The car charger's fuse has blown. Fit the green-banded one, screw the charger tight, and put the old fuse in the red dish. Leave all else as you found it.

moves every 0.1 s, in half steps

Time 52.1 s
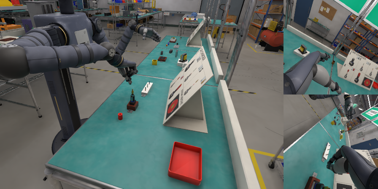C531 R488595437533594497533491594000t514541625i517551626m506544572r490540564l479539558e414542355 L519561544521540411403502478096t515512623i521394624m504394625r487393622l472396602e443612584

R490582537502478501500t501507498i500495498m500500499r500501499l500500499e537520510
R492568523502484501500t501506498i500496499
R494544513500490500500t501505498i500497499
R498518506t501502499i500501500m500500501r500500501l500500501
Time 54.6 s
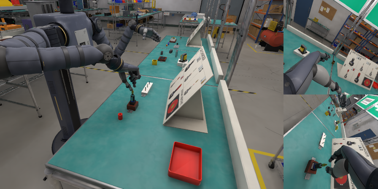C531 R492591417532594492550490586007t515532624i516563626m506544574r490541566l478539559e403541353 L519561544521540411403502478096t515512623i521394624m504394625r487393622l472396602e443612584

R500510500
R499516502
R499518502
R500514500
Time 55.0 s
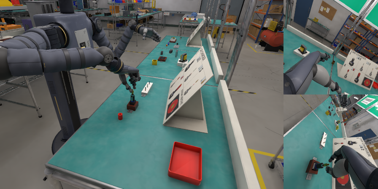C531 R492594418532594492550491586006t515532624i516563626m506544574r490541566l478539559e403542353 L519561544521540411403502478096t515512623i521394624m504394625r487393622l472396602e443612584

hold
hold
Rt500502500i500497500
Rt500504500i500494500
Rt500504500
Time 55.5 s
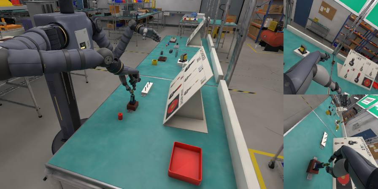C531 R492595417532594492550491586004t515533624i516560626m506544574r490541566l478539559e403542353 L519561544521540411403502478096t515512623i521394624m504394625r487393622l472396602e443612584

Rt500504500i501494500
Rt500504500i501494499
Rt500504500
Rt500501499i500498499
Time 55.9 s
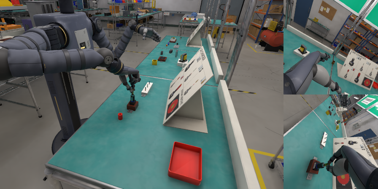C531 R492595417532594492550491586000t515537625i516555626m506544574r490541566l478539559e403542353 L519561544521540411403502478096t515512623i521394624m504394625r487393622l472396602e443612584

Rt501505498i501494498m500500499r500500499l501500499
Rt501506498i501492498m500500497r500500497l501500497
hold
Rm500500497r500500497
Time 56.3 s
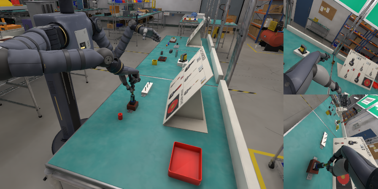C531 R492595417532594492550491586000t515537624i516554626m506544572r490540564l479539557e403542353 L519561544521540411403502478096t515512623i521394624m504394625r487393622l472396602e443612584

Rm500500497r500500497l500500498
Ri501494498m500500497l500500498
Rm500500497r500500497l500501498
R499488502
R498472504m500500497r500501498l500501499
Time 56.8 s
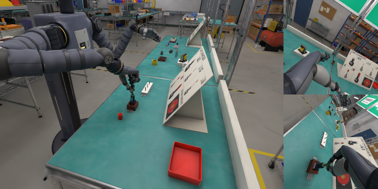C531 R492594418532594492550491586000t515537624i516553626m506544568r490540560l479540554e403542353 L519561544521540411403502478096t515512623i521394624m504394625r487393622l472396602e443612584

R493470527499492502500
R485482559499484502500
R481504583500478500500e548492510
R480524592500474500500e556494511
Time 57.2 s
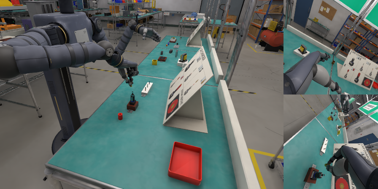C531 R490590426532595494544491590000t515537624i516553626m506544565r490541559l478541554e409541354 L519561544521540411403502478096t515512623i521394624m504394625r487393622l472396602e443612584

R482552577500472500500
R487580555500474500500
R490580533500478500500
R494562519503484499500
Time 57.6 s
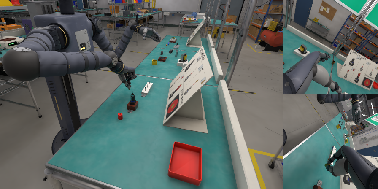C531 R486605441532595500524492597000t515537624i516553626m506544565r490541559l478541554e419544357 L519561544521540411403502478096t515512623i521394624m504394625r487393622l472396602e443612584

R498536510503492499500
R498514504
hold
hold
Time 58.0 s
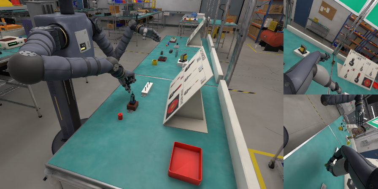C531 R486609443533595502520491597000t515537624i516553626m506544565r490541559l478541554e420547357 L519561544521540411403502478096t515512623i521394624m504394625r487393622l472396602e443612584

R500514500
R500528500502500501500
R500530500
R500522500
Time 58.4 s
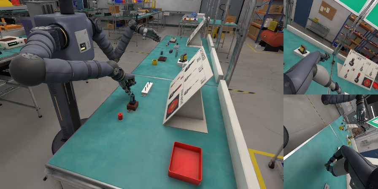C531 R486614443532595503520490597000t515537624i516553626m506544565r490541559l478541554e421549357 L519561544521540411403502478096t515512623i521394624m504394625r487393622l472396602e443612584

R498516499
R500512500t501505498i501496498r500501499l500500499
R500508500t500502500i500499500r500500499l500500499
Rt500499500i500501500r500499500l500500501
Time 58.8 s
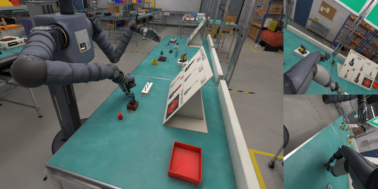C531 R486617443532595503520490597000t515537624i516554626m506544565r490542558l478541553e421550357 L519561544521540411403502478096t515512623i521394624m504394625r487393622l472396602e443612584

Rt500497500i500502500r500499501l500500501
Rt500496500i500502499
Rt500496500i499508501
Rt500495500i498512499m500500504r500500502l501499502
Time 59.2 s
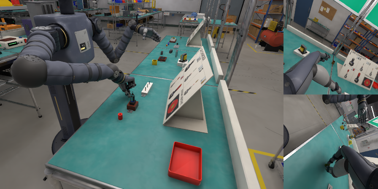C531 R486617443532595503520490597001t515533624i516554626m506544565r490541559l478541554e421550357 L519561544521540411403502478096t515512623i521394624m504394625r487393622l472396602e443612584

Rt500498500i498514498m500500506r500500504l501499504
Rt500501500i499508499m500500503r500500504
Rt500502500i500501500m500500502r500500504l500499503
Rm500500502l500500502
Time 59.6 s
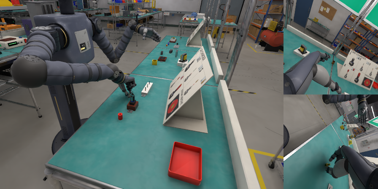C531 R486617443532595503520490597008t515531624i515566626m506544570r490541564l479539558e421550357 L519561544521540411403502478096t515512623i521394624m504394625r487393622l472396602e443612584

Rr500500502
R500496500m500500502
R501474498i500499500m500500502
R502448494501504498500m500500502e489472495
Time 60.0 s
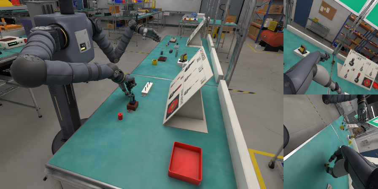C531 R486615443532595503520490597006t515532624i515563626m506543573r490541565l479539559e421549357 L519561544521540411403502478096t515512623i521394624m504394625r487393622l472396602e443612584

R504422486501512498500
R505406474500518500500
R511410455497524501500
R516426437497526501500
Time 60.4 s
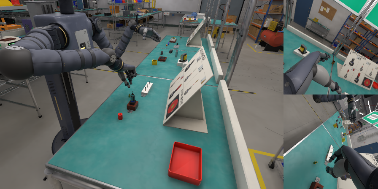C531 R487597437533594499532490594006t515532624i515562626m506543574r490541565l479539559e414542355 L519561544521539411403502478096t515512623i521394624m504394625r487393622l472396602e443612584

R520456419498526499500
R522484409498522499500
R518512429500518500500
R511528459500514500500
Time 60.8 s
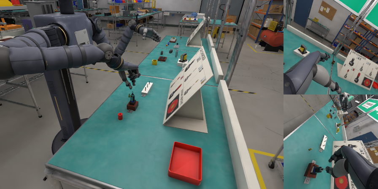C531 R492592420532594493547490588006t515532624i515562626m506543574r490541565l479539559e404542353 L519561544521539411403502478096t515512623i521394624m504394625r487393622l472396602e443612584

R505522483
hold
hold
hold
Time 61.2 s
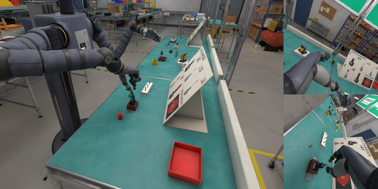C531 R492595418532594492550491586006t515532624i515562626m506543574r490541565l479539559e403543353 L519561544521540411403502478096t515512623i521394624m504394625r487393622l472396602e443612584

R500508500
R499518502
R497520501
R497516501
